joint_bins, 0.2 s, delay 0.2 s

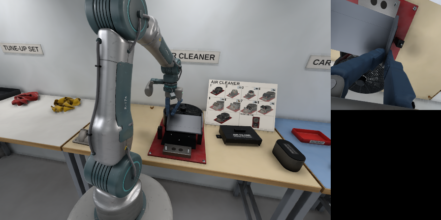R joints 41 7 116 0 57 -13, 352 -279 154, 0 0 -100, 47 88 -1, 4. Torso joints 108. Base. Camera -322 -41 536, 85 -27 -45, -29 -96 2

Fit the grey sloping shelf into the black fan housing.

127 136 135 128 113 129 1 128 128 128 128
